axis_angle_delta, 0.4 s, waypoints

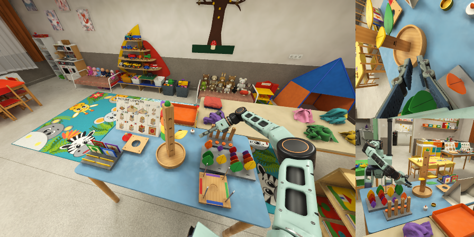R 557 324 175, -43 65 -63, 82 -3 -58, 14. Base. Camera -8 179 792, 65 40 -64, 52 -85 0

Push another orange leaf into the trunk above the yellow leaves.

position: 2.5 -4.3 -1.5; rotation: -0.14 -0.87 0.48 25.0
base: 0.0 0.0 0.0
